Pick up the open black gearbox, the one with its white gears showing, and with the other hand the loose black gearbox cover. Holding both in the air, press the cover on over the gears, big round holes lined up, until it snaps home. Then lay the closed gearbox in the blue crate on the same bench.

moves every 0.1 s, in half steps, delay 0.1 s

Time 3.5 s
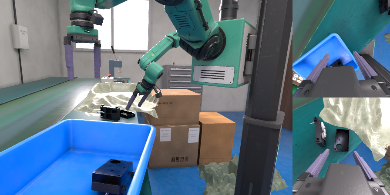C512 R485564486456582536564500577080e551469503 L454518392500600500563500578080e513462346

R506498503
hold
hold
R502500500
R497508504
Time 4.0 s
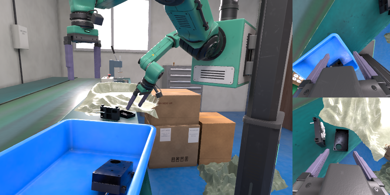C512 R485564486456582536564500577080e551468503 L454518392500600500563500578080e513462346

R492518509
R487528514
R482536519502498500500e491540504
R480538519e494546509
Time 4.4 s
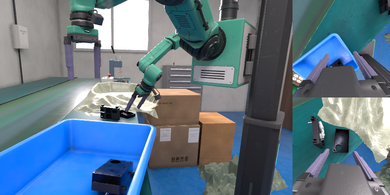C512 R482569488456582537564500577080e549474503 L454518392500600500563500578080e513462346

R484534517500500502500
R490524512
R495514507
R497506504
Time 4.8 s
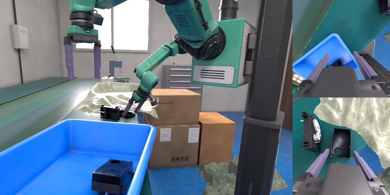C512 R479576492456582537564500577080e548480504 L454518392500600500563500578080e513462346

hold
hold
R502498500500500500460
R502498500500500500460
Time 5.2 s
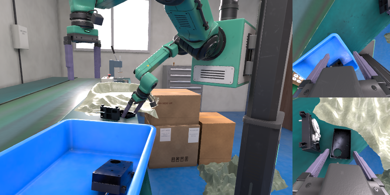C512 R478577492456582537564500577080e548480503 L454518392500600500563500578080e513462346

R502498500500500500460
R504498501500500500460
R504498501500500500490
R502498500500500500490
R502498500500500500490
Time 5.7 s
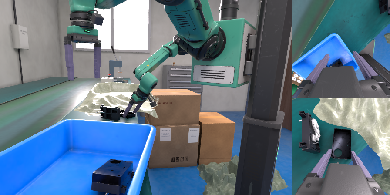C512 R479577492456582537564500577063e548480503 L454518392500600500563500578080e513462346

hold
hold
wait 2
R502480500 L503500517507498495500
R502460500500500502500 L505504540514494488500
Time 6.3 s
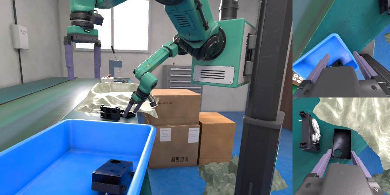C512 R479575492456582536563500577063e549479504 L454519393501600502562498578080e512463346

R500438498493500505500 L505510570526490479500
R496422497486502510500 L506514597538488471500
R491420496472504517500 L505514613545486466500
R485426493461506523500 L504512617548484464500e434642538
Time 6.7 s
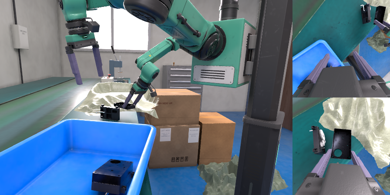C512 R477561491450582528564513576063e555471510 L455521412520594527552466579080e500478350

R480432490449508531500 L505512623548484460500e445640555
R476434489440508537500 L503512633553484459500e460608562
R474434489433508542500 L504510639553482459500e474586560
R475432491431510544500 L502508637555480458500
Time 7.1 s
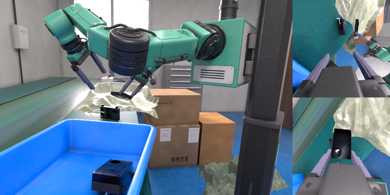C512 R472547489431573499559557557063e569472524 L455524440540568562526427563080e491502362

R475430491431510544500 L499506634555480458500
R476430489431510544500 L498506630555480459500
R477434492435508543500 L495506621552482461500
R481438494442508538500 L494504609548482464500
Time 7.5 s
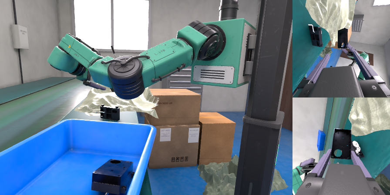C512 R466532487412542475539591515063e580484532 L454526467545525586493405531080e490518376

R486452499454506530500 L496502585536484472500
R492466500467504522500 L498502555524488482500
R498480500483502513500 L499500528514494492500
hold
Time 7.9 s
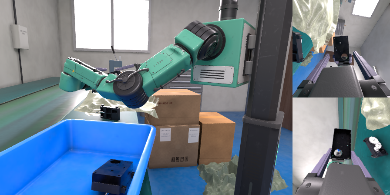C512 R464524487407520471524597490063e584495533 L453526481541501591477403511080e492525386

L502498500500498500500
hold
hold
hold
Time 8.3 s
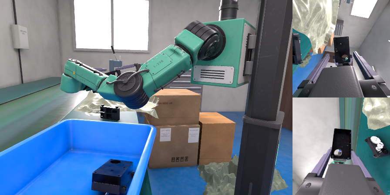C512 R464524487407520471524597490063e584496533 L453527481540501592476403511080e492525385

hold
hold
R503498496 L504496499
hold
R503498496
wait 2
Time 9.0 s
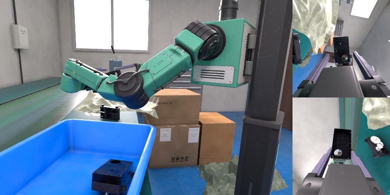C512 R464524487407520471524597490063e584496533 L453526481540501592477403511080e492525385

L508496512502500500500
L516496525
L523496541502500502500
L525494550
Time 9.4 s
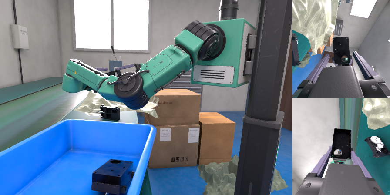C512 R464524486407520471524597490063e584496533 L455526484540500592477403510080e493526387

L523496541
L514498525
L508498512
L504498503
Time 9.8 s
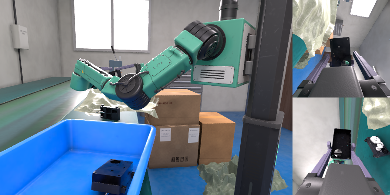C512 R464524487407520471524597490063e584496533 L458526492540500592477403510080e493527390

hold
L502498498502500500460
L502498498502500500460
L502498498500500500460
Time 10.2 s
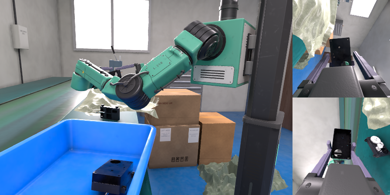C512 R464524487407520471524597490063e584496533 L458526492540499592477403509080e493527391

L502498498500500500460
L502498500500500500490
L502498500500500500490
L502496500500500500490
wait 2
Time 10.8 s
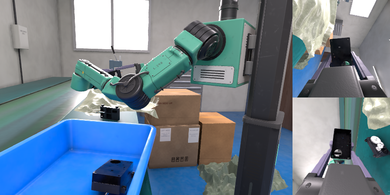C512 R464524487406520471524597490063e584496533 L458526492540499592478403509063e493527391

L504498499
hold
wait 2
R502500498498500500517
hold
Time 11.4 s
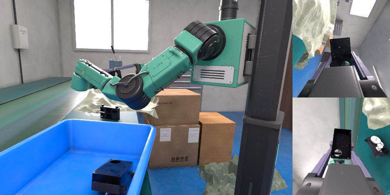C512 R464524487407520470524597490063e584496533 L458526492540500592477403509063e493527390

hold
hold
R510496500 L499498494
R524494504 L493498482496498501500
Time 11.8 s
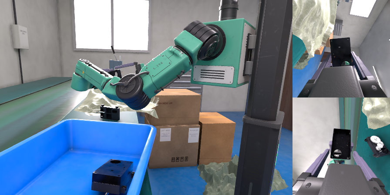C512 R464524487407520470524597489080e585496533 L458526492540499592477403509063e493527390

R539494507506500499492 L487498471487496502500
R550500503517498497500 L482496466475496501500
R546514494532496492484 L478494467461492501500
R532530484550494485500 L475492473449488502500
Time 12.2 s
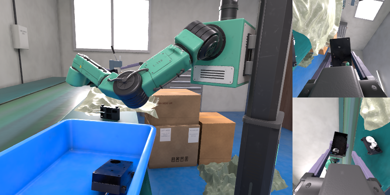C512 R473525488408526472527596502064e592495535 L454525486536516592477406525063e491522384

R515542474563490481493e468470496 L475490479440488503500
R504552468571490479500e441464489 L475490481434488504500
R498556467575490478492 L475492481432486503500
R496554467578490476500 L475490479434484504500
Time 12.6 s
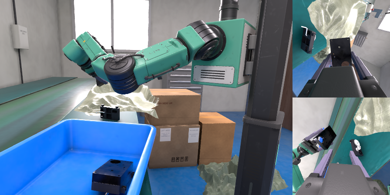C512 R474536482415550485537579549049e582489533 L448524481528557577475427563063e484510385

R498552469578490476492 L478486477434484504500
R500552469578490476500 L478484475432486503500
R499548471575490478500 L480484476434486504500
R499542473569492481500 L482486478440488505500
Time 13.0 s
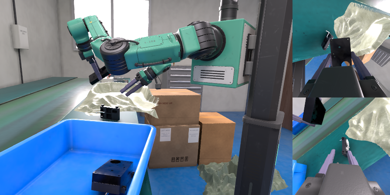C512 R473547475424564512541532586041e562483520 L443521476520587544467463587063e479497399

R500532480556494484500 L487486483452490505500
R501520484539496489500 L494488489467494504500
R504510491522498494500 L501492492481496503500
R505504497 L505496497492498500500e502484511
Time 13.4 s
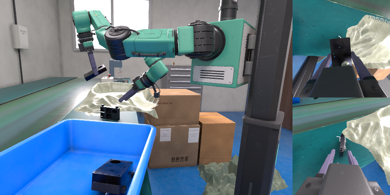C512 R472553472429564529539501592041e551482508 L440519473516596521462486592063e480488411

R502500498502500498500
hold
L504500501
hold
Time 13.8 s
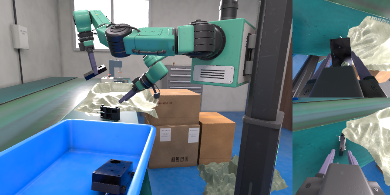C512 R472553472429564530539499592041e551482507 L440519473516597520462487592063e480487411

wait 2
R504498501
L506500501
R504498503
hold
R502498500
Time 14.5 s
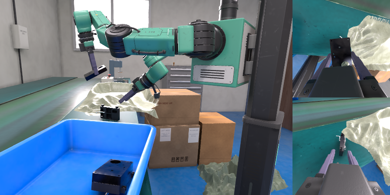C512 R473553472429564530539500592041e551482508 L440519473516597520462487592063e480487411

hold
R500500500
R493508505
R484516509
R473526513
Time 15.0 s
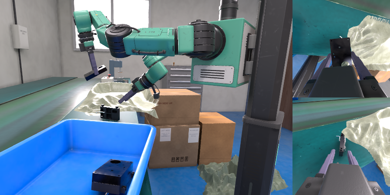C512 R471554473429564530539500592041e550483507 L440519473516597520462487592063e480487411

R466534516
R471528513
R482516507
R495504503
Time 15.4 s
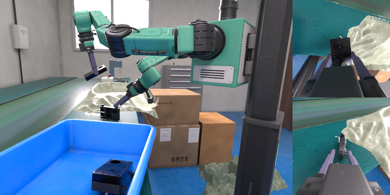C512 R464560475430564530539499592041e549487505 L440519473516597520462487592063e480487411

R502500502
hold
R502498500500500500460
hold
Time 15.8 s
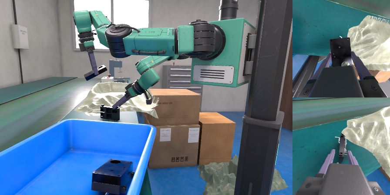C512 R464561476429564530539500592041e549487505 L440519473516597520462487592063e480487411

hold
R504498501
hold
hold
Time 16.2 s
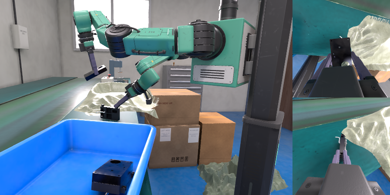C512 R464561476429564530539500592010e549487505 L440519473516597520462487592063e480487411

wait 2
R504488501504498499500
R506476503511494498500
R507464507525484495500
R510456512543476490500
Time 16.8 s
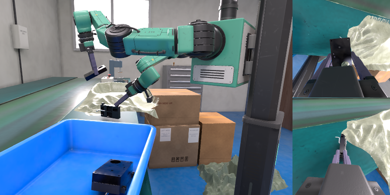C512 R464557477429563532533490594010e549484505 L440519473516597520462487592063e480487411

R513454517560468485500
R515458519573462481500 L506498501
R516460521579460480500 L512500510
R516460521581458481500 L523502521
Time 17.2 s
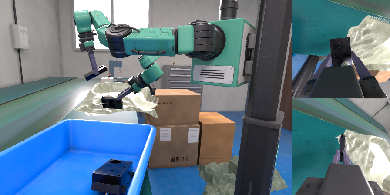C512 R467548480426553542504442581010e548473500 L441519474516597520462487592063e480487411

R516460521581458481500 L538506538
R515460519581458479500 L551510554
R515460517581458479500 L556514559500502500500
R515462517579460480500e510458471 L554518557
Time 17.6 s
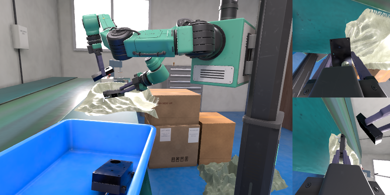C512 R470540485419538544473408530010e549461493 L450522484516597520463487592063e482490416

R513464515572464483500e512472492 L544524545
R512468512564468484500e513476494 L533526531
R508476510547474489500 L521520516
R507486505532484494500 L511514506
